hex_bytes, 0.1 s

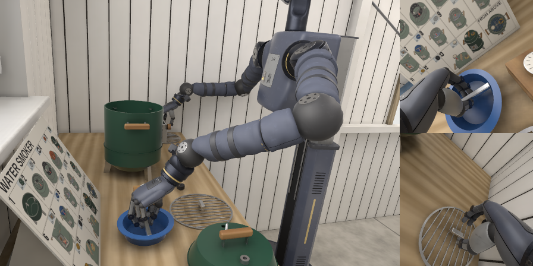R -144 438 1460, 0 100 -1, -96 0 -28, 34, tips 15 22 124, 23 72 125, 6 72 125, -10 40 66, -21 39 60. L -104 466 672, 0 100 0, 94 0 33, 7, tips 15 -36 124, 23 -57 125, 6 -58 125, -10 -40 61, -21 -40 56. Base. Camera 1251, 3 30 95, 100 -8 0

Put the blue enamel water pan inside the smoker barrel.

800800800800800800A3C8008008008008008008008008008008008008008008007FF7FF7F2800800800FFF8008008008008008008008008008008008008017FF7F3800800800
